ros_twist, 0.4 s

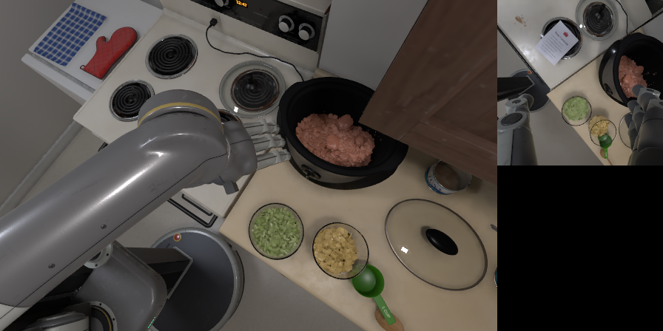R 189 528 367, -10 24 -97, 62 78 13, 152, tips 0 -96 173, 30 98 173, 0 98 173, -30 98 173. Camera 359 423 879, -26 20 -94, 84 54 -12

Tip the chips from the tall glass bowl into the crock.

twist: {linear: {x: 0.166, y: 0.029, z: -0.159}, angular: {x: 0.35, y: 0.17, z: -0.68}}
gripper: {position: 0.152}
thumb: {thumb_x: 0.000, thumb_y: 0.000, thumb_z: 0.000}
index: {index_x: 0.000, index_y: -0.002, index_z: 0.003}
middle: {middle_x: 0.000, middle_y: -0.002, middle_z: 0.003}
ring: {ring_x: 0.000, ring_y: -0.002, ring_z: 0.003}
